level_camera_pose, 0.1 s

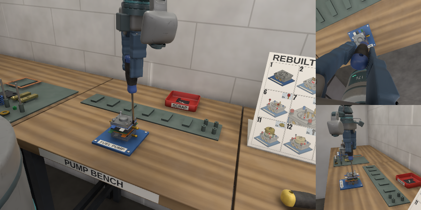R -46 156 511, -1 100 1, 49 1 -87, 31. Base. Camera 372, 3 43 90, 100 -7 0
R489539378499600501549501413031 B500500500

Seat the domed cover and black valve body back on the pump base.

R488539378499600501549501413000
